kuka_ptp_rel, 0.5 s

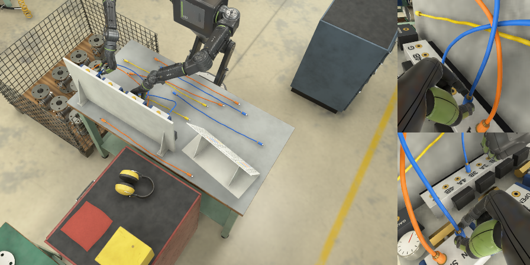R joints 110 42 -122 89 79 -42 -57, 637 -263 1017, 68 -47 -56, 8 82 -57, 3, tips 12 34 124, 17 58 127, 7 45 63, -10 43 56, -22 42 51. L joints 85 6 -115 64 67 -29 -35, 638 -33 862, 69 23 -69, 3 94 34, 3, tips 15 -34 124, 16 -58 126, 6 -45 63, -10 -43 56, -22 -42 51. Torso joints 445. Base. Camera 1391 815 2550, -42 -23 -88, -54 84 3

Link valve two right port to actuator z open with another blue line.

R: PTP_REL {A1 -0.38, A2 -0.43, A3 0.29, A4 -1.26, A5 0.82, A6 0.08, A7 -1.12}
R: GRIP(0.0)
R: SET_thumb({thumb_x 1.1, thumb_y 5.1, thumb_z -2.5})
R: SET_index({index_x 1.4, index_y -5.7, index_z -3.7})
L: PTP_REL {A1 -0.23, A2 -0.58, A3 0.05, A4 -1.78, A5 2.07, A6 0.37, A7 -2.31}
L: GRIP(0.0)
